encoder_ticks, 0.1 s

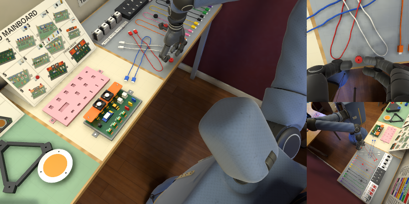R joints 140 43 -131 121 -69 28 -122, 645 -272 779, 0 0 -100, 22 -98 0, 26, tips 0 -25 158, 15 24 160, -15 24 160. Torso joints 321. Base. Camera 72 258 1618, 41 -31 -85, -57 -82 3
3642,2534,563,3421,1257,2365,658,26,0,-25,158,15,24,160,-15,24,160,321,0,0,2048

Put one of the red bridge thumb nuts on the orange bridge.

3641,2532,562,3423,1257,2362,659,26,0,-25,159,15,24,161,-15,24,160,321,0,0,2048
